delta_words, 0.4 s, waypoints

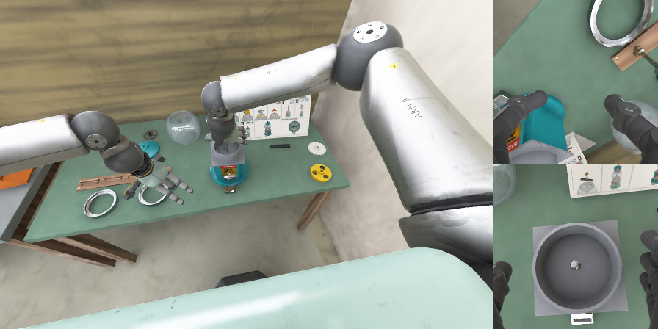R -79 508 510, -6 82 57, 100 1 9, 126, tips 0 -73 144, 23 69 147, 0 71 147, -23 73 146. L -285 540 343, -4 94 34, -80 -23 55, 55, tips 0 38 145, 23 -103 129, 0 -35 146, -23 -102 129. Base. Camera 728, 0 80 60, 100 0 0

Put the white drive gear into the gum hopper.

R up 32 away 1 tipaway 0 open 1t500499501i500504500m500502500r500501500 L open 1t500500500i500501500m500500499r500500500
